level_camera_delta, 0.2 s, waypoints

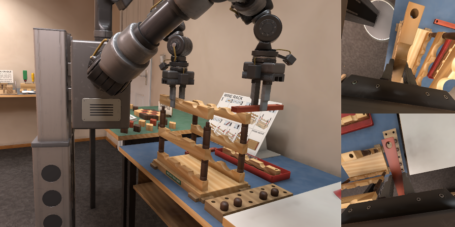R 257 114 783, 0 100 0, 49 0 -87, 23. L 30 157 1016, 0 100 0, 87 0 49, 24. Base. Camera 439, 1 19 98, 100 -5 0

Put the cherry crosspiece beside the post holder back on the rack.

R500500501500500500477 L501502501500500500476 B500500500
